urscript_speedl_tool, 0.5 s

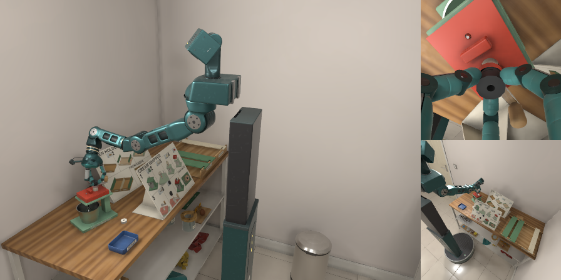R -571 805 1426, -1 100 1, 25 -1 97, 24, tips 0 -20 151, 17 10 151, -18 10 151. Base. Camera 1861, 1 37 93, 100 -2 0

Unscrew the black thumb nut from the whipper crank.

speedl(in_tool([0.000, 0.000, 0.000, 0.01, -0.01, -0.06]), a=5)
rq_move(204)
set_thumb([0.000, -0.059, 0.032])
set_index([0.071, 0.042, 0.052])
set_middle([-0.071, 0.042, 0.050])
set_base([0.000, 0.000, 0.000])
